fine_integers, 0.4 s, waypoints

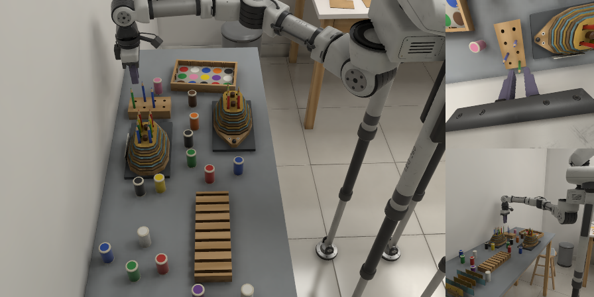R 861 -231 161, 0 0 -100, -6 100 0, 17. Base. Camera 642 919 1032, -3 -69 -72, -100 4 0
86145,-23101,16143,978,-31355,26,1729,0,0,0

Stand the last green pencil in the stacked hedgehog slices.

88287,-23462,14467,-188,-31446,52,1729,-2,43,-1
